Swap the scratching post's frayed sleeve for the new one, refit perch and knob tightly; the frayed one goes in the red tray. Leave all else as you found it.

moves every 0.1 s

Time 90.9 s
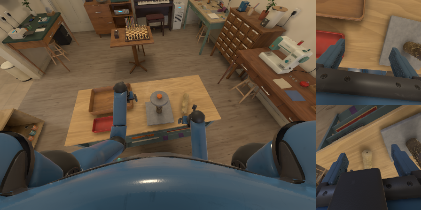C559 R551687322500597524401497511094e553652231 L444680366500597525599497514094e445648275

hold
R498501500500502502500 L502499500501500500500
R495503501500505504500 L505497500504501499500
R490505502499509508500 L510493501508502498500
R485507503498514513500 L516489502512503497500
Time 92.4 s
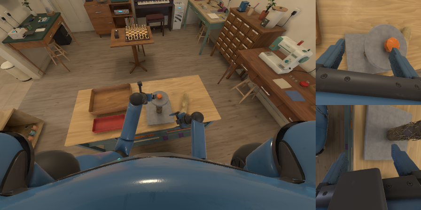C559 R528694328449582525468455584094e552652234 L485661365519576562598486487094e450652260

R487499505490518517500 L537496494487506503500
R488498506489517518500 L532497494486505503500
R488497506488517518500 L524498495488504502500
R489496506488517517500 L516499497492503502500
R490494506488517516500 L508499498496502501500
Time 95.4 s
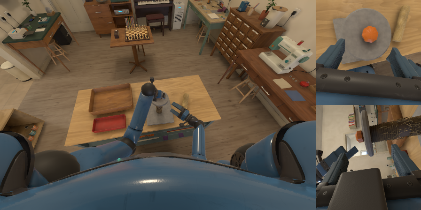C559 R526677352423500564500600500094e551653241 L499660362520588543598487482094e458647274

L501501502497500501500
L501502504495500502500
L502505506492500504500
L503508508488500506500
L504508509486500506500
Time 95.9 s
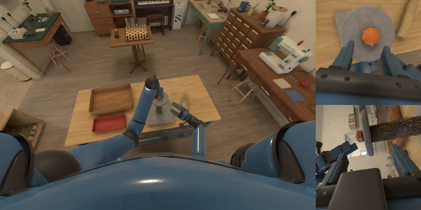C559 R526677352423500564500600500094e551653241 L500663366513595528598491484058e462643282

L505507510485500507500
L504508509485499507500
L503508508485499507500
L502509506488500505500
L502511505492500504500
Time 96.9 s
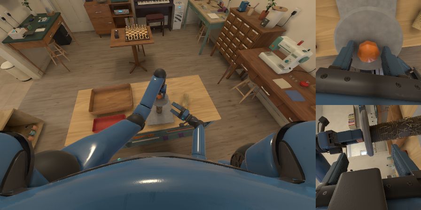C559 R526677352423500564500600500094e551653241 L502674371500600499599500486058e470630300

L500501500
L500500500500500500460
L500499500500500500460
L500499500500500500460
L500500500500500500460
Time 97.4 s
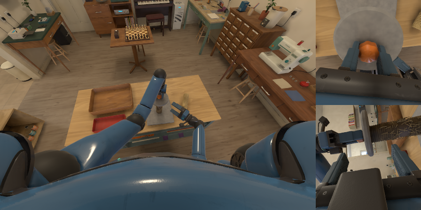C559 R526677352423500564500600500094e551653241 L502673371500600499599500486038e470630300

L500500500500500500490
L500500500500500500490
L500500500500500500490
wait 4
L500500500500478500500
L500500500500455500500
L500500500500447500500
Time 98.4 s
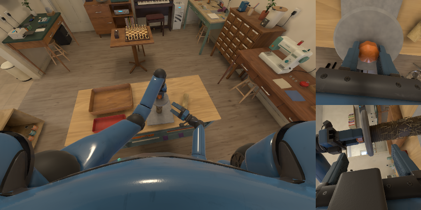C559 R526677352423500564500600500094e551653241 L502673371500600499598500520038e470630300

L500500500500447500500
L500500500500447500500
L500500500500447500500
L500500500500447500500
L500500500500447500500
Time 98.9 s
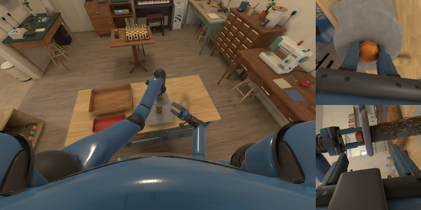C559 R526677352423500564500600500094e551653241 L502673371500600500535500594038e470630300

L500500500500447500500
L500500500500447500500
L500500500500447500500
L500500500500447500500
L500500500500447500500
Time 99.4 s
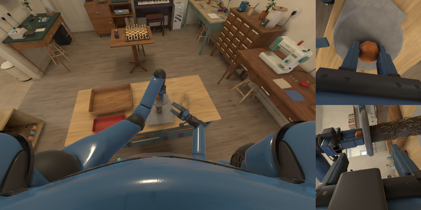C559 R526677352423500564500600500094e551653241 L502673371500600500438500578038e470630299

L500500500500447500500
L500500500500447500500
L500500500500447500500
L500500500500447500500
L500500500500447500500
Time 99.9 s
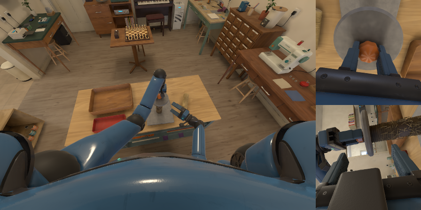C559 R526677352423500564500600500094e551653241 L502673371500600500401500488038e470630299

L500500500500447500500
L500500500500447500500
L500500500500447500500
L500500500500447500500
L500500500500446500500
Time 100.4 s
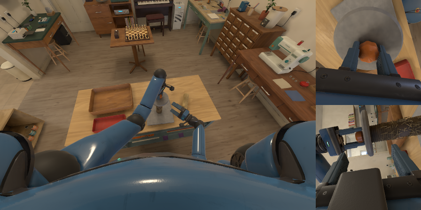C559 R526677352423500564500600500094e551653241 L502673371500600500458500409038e470630300

L500500500500447500500
L500500500500447500500
L500500500500447500500
L500500500500447500500
L500500500500451500500
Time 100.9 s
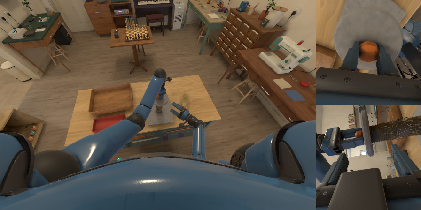C559 R526677352423500564500600500094e551653241 L502673371500600500556500417038e470630300

L500500500500469500500
hold
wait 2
L500500500500500500512
hold
hold
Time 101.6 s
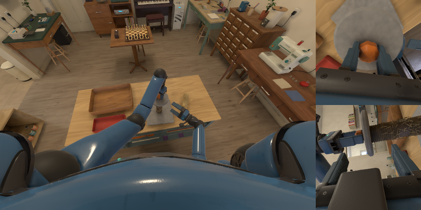C559 R526677352423500564500600500094e551653241 L502673371500600500576500435038e470630300

hold
hold
hold
L500499500500512500500
L500499500500532500500
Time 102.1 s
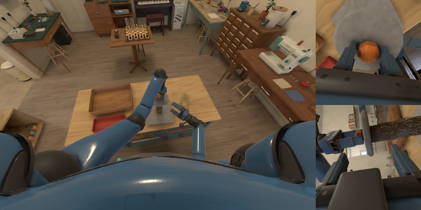C559 R526677352423500564500600500094e551653241 L502673371500600500571500430050e470630300

L500500499500546500500
L500500499500550500500
L500500500500551500500
L500500500500551500500
L500499500500550500500
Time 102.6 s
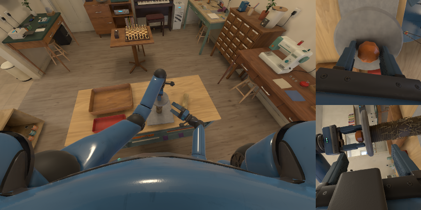C559 R526677352423500564500600500094e551653241 L502673371499600500485500401050e470630299

L500499500500550500500
L500500500500551500500
L500500500500551500500
L500500500500551500500
L500500500500550500500
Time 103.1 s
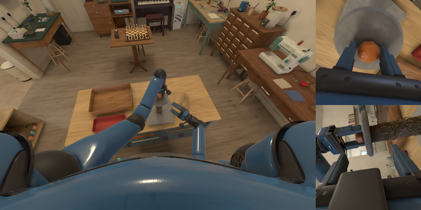C559 R526677352423500564500600500094e551653241 L502673371500600501410500457050e470630299

L500499499500550500500
L500499499500551500500
L500500500500551500500
L500500500500550500500
L500499500500550500500
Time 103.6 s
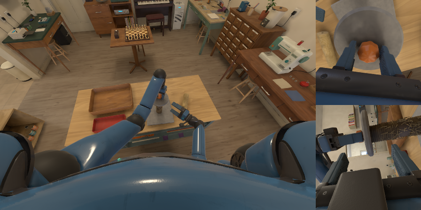C559 R526677352423500564500600500094e551653241 L502673371500600500413500550050e470630299

L500499500500551501500
L500500500500551501500
L500500500500551500500
L500500500500550500500
L500500500500550500500
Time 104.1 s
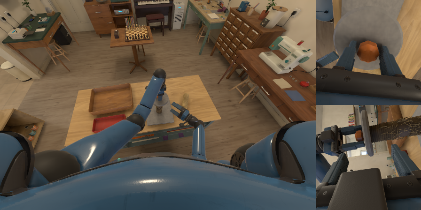C559 R526677352423500564500600500094e551653241 L502673371500600500493500600050e470630299

L500500499500551500500
L500499499500551500500
L500499500500551500500
L500500500500551500500
L500500500500539500500
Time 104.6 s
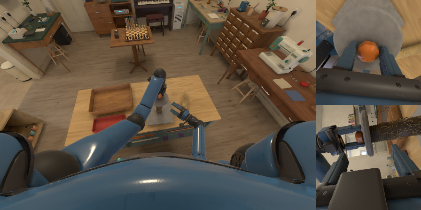C559 R526677352423500564500600500094e551653241 L502673371500600500579500561050e470630300

L500500500500518500500
hold
hold
L500500499500500500460
L500500499500500500460
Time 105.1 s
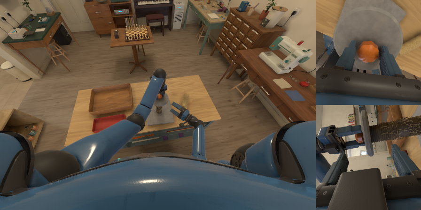C559 R526677352423500564500600500094e551653241 L503673371500600500588500548049e470630300

L500499500500500500460
L500499500500500500460
L500499500500500500490
L500499500500500500490
L500499500500488500490
L500499500500467500500
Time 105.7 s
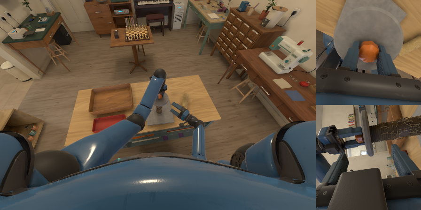C559 R526677352423500564500600500094e551653241 L502673371500600500584500554039e470630300

L500499500500454500500
L500499500500450500500
L500499500500449500500
L500499500500449500500
L500499500500449500500
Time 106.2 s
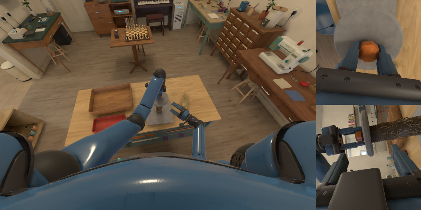C559 R526677352423500564500600500094e551653241 L502673371500600500506500600039e470630299

L500499500500449500500
L500499500500450500500
L500499500500450500500
L500499500500449500500
L500499500500449500500
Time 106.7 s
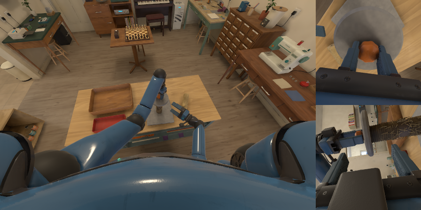C559 R526677352423500564500600500094e551653241 L502673371500600500421500561039e470630299

L500499500500449500500
L500499500500449500500
L500499500500450500500
L500499499500450500500
L500499499500449500500
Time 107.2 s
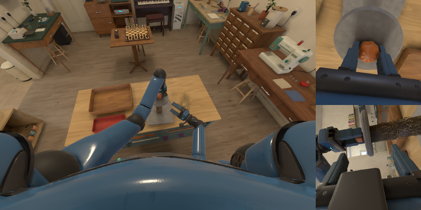C559 R526677352423500564500600500094e551653241 L502673371500600500405500469039e470630299

L500499499500449500500
L500499500500449500500
L500499500500449500500
L500499500500449500500
L500499500500450500500
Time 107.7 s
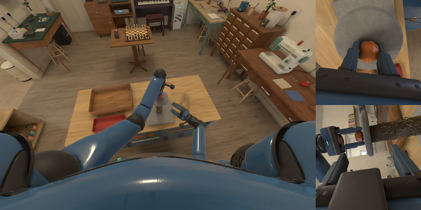C559 R526677352423500564500600500094e551653241 L502673371500600500473500404039e470630300

L501499500500450500500
L501499500500449500500
L501499500500449500500
L500499500500449500500
L500499500500461500500
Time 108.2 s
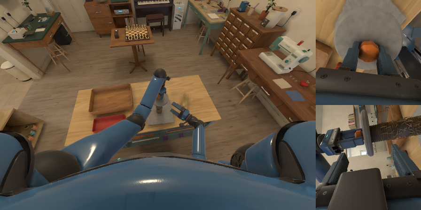C559 R526677352423500564500600500094e551653241 L502673371500600500564500424039e470630300

L500499500500481500500
hold
hold
L501499500500501500511
hold
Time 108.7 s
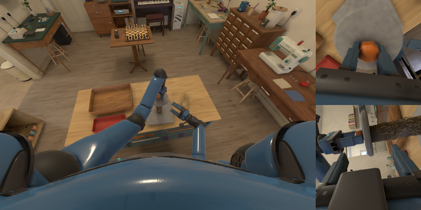C559 R526677352423500564500600500094e551653241 L502673371500600500576500435039e470630300

hold
L500499500500500500500
hold
hold
L500500500500503500500
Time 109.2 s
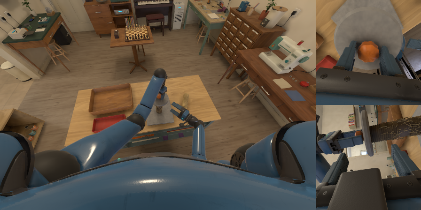C559 R526677352423500564500600500094e551653241 L502673371500600500576500435050e470630300

L500500500500522500500
L500500500500541500500
L500500499500549500500
L500500499500551500500
L500500500500551500500
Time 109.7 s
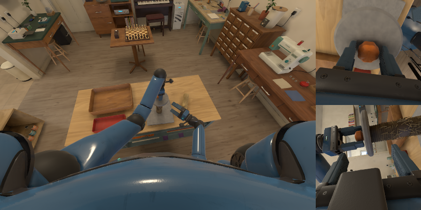C559 R526677352423500564500600500094e551653241 L502673371500600500514500401050e470630299

L500500500500550500500
L500499500500550500500
L500499500500551500500
L500500500500551500500
L500500500500551500500
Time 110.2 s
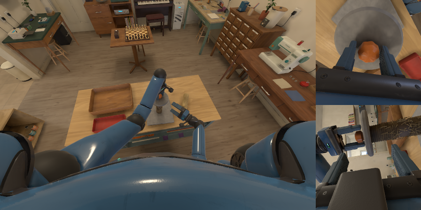C559 R526677352423500564500600500094e551653241 L503673371500600500426500432050e470630299

L500500499500551500500
L500499500500550500500
L500499500500550500500
L500500500500551500500
L499500499500551500500
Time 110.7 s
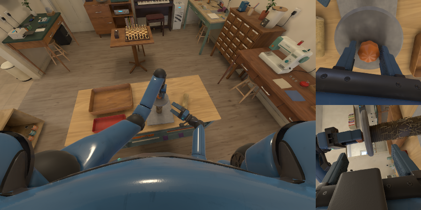C559 R526677352423500564500600500094e551653241 L503673371500600500403500523050e470630299

L499500500500551500500
L500500500500550501500
L500499500500550501500
L500499500500551500500
L500500500500551500500
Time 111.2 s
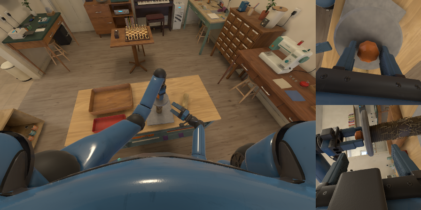C559 R526677352423500564500600500094e551653241 L502673371500600500465500594050e470630300

L500500499500551500500
L500500499500551500500
L500500500500550500500
L500500500500551500500
L500499500500551500500
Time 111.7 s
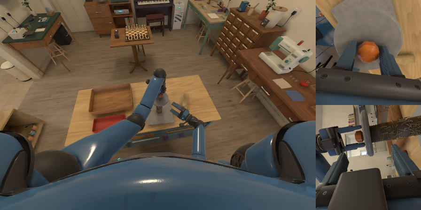C559 R526677352423500564500600500094e551653241 L502673371500600500558500581050e470630300

L500499500500547500500
L500500500500529500500
L500500499
L500500499500501500500
L500500500500500500460
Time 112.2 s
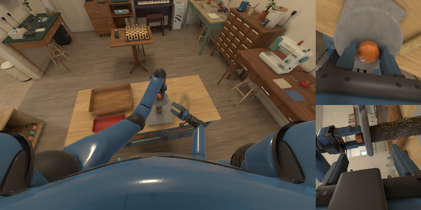C559 R526677352423500564500600500094e551653241 L502673371500600500588500547050e470630300

L500500500500500500460
L500499500500500500460
L500499500500500500460
L500499500500500500490
L500499500500500500490
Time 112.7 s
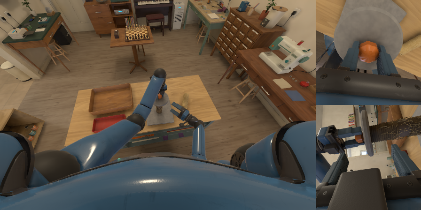C559 R526677352423500564500600500094e551653241 L502673371500600500588500547039e470630300

L500499500500496500490
L500499500500478500500
L500499500500459500500
L500499500500451500500
L500499500500450500500
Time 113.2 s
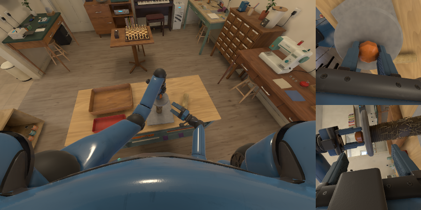C559 R526677352423500564500600500094e551653241 L502673371500600499544500590039e470630300

L500499500501449500500
L500499500501449500500
L500499500500450500500
L500499500500449500500
L500499500501449500500
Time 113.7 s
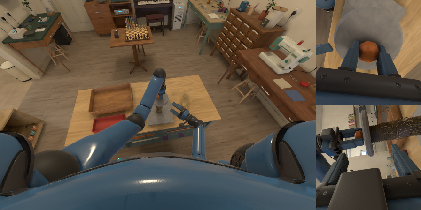C559 R526677352423500564500600500094e551653241 L502673371500600500450500587039e470630300

L500499500500449500500
L500499500500450500500
L500499500500450500500
L500499500500449500500
L500499500500449500500
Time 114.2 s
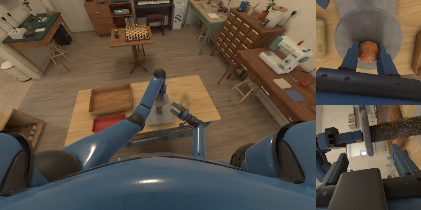C559 R526677352423500564500600500094e551653241 L502673371500600500400500508039e470630299

L500499500500449500500
L500499500500449500500
L500499500500449500500
L500499500500450500500
L500499500500449500500
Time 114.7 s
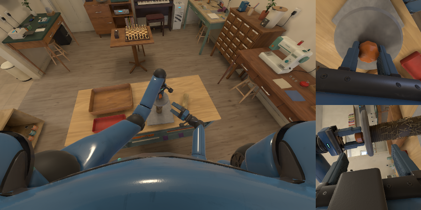C559 R526677352423500564500600500094e551653241 L502673371500600500438500422039e470630299

L500499500500449500500
L500499500500449500500
L500499500500450500500
L500499500500450500500
L500499500500449500500
